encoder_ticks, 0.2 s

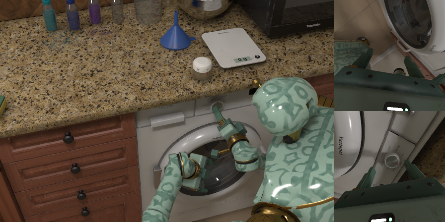R joints 29 14 -49 139 -40 -126 -33, 489 -242 769, 70 -71 -2, 44 42 79, 82. L joints 89 19 -84 103 -114 69 -120, 466 -89 614, -25 -58 -77, 13 -81 57, 88. Torso joints 49. Camera 141 804 1803, 35 -64 -68, -88 -48 0
2375,2210,1488,3635,1596,609,1678,82,3055,2260,1090,3215,752,2836,682,88,49

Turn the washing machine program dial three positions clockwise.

2395,2221,1517,3630,1620,627,1664,82,3055,2260,1090,3215,752,2836,682,88,49
